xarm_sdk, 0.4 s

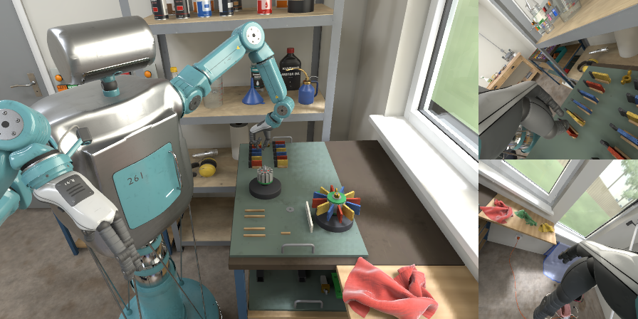R 390 -267 1178, 0 0 -100, 100 0 0, 96, tips 15 -12 123, 21 106 124, 4 106 125. L 148 547 900, 0 0 -100, 97 26 0, 3, tips 15 -33 123, 16 -58 124, 6 -44 74. Base. Camera 770 -412 1541, -52 68 -52, 81 58 -6
right.set_servo_cartesian([390.3, -266.5, 1178.4, -180.0, 0.0, 90.0])
right.set_gripper_position(850)
right.move_thumb(15.0, -12.0, 123.1)
right.move_index(21.2, 105.6, 124.3)
right.move_middle(4.0, 106.3, 125.3)
left.set_servo_cartesian([148.0, 547.1, 900.2, 179.7, 0.1, 105.1])
left.set_gripper_position(24)
left.move_thumb(15.5, -33.1, 123.3)
left.move_index(16.1, -58.0, 124.2)
left.move_middle(6.1, -43.7, 73.6)
base.move(0.0, 0.0, 0.0)

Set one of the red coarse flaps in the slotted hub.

right.set_servo_cartesian([390.1, -266.3, 1178.3, -180.0, 0.0, 90.0])
left.set_servo_cartesian([117.9, 585.5, 886.2, 179.8, -0.3, 74.4])
left.set_gripper_position(46)
left.move_thumb(15.4, -31.9, 124.2)
left.move_index(15.0, -61.4, 125.2)
left.move_middle(5.9, -43.3, 74.1)
base.move(0.1, 0.1, 0.0)
